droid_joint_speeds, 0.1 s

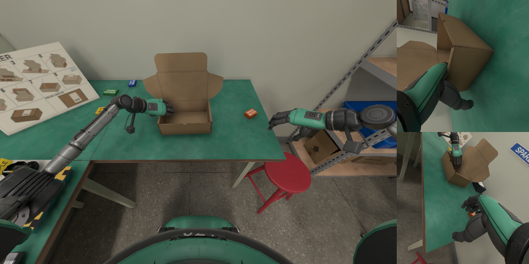R joints -23 74 20 114 106 -47 -53, 434 -319 908, 20 12 -97, 56 80 21, 69, tips 15 5 124, 21 89 125, 4 89 125, -12 90 122, -27 88 110. L joints 40 37 -35 81 73 -51 -88, 619 185 827, 60 4 -80, -5 100 1, 70, tips 15 -4 124, 21 -89 126, 4 -90 125, -13 -90 122, -27 -88 110. Torso joints 263. Base. Head 0 46. Camera 125 0 1309, 62 0 -79, 0 -100 0

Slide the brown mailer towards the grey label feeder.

[-0.01, -0.02, 0.02, 0.00, -0.01, -0.01, 0.00, 0.27, 0.000, 0.000, 0.000, 0.000, 0.000, 0.000, 0.000, 0.000, 0.000, 0.000, 0.000, 0.000, 0.000, 0.000, 0.000, 0.12, 0.25, 0.12, 0.48, 0.01, -0.36, 0.47, 0.27, 0.000, 0.000, 0.000, 0.000, 0.000, 0.000, 0.000, 0.000, 0.000, 0.000, 0.000, 0.000, 0.000, 0.000, 0.000, 0.000, 0.000, 0.000, 0.00, 0.00, 0.00]
